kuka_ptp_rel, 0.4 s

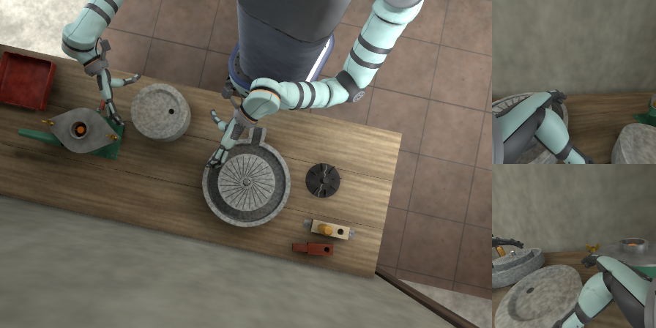R joints 32 38 -1 78 116 -79 26, 563 -243 85, -17 82 -55, 98 22 2, 81, tips 12 -32 89, 18 110 90, 3 111 91. L joints 39 12 -28 108 29 -85 113, 562 -6 127, 30 -69 -66, -91 -42 2, 81, tips 13 31 89, 18 -110 90, 3 -111 91. Torso joints 213. Base. Camera 630 138 1076, -6 -2 -100, -47 88 1

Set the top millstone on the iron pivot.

R: PTP_REL {A1 0.75, A2 -0.03, A3 0.00, A4 -2.27, A5 2.24, A6 -1.74, A7 -0.71}
L: PTP_REL {A1 0.70, A2 -0.11, A3 -10.37, A4 -5.88, A5 -7.26, A6 18.07, A7 1.38}
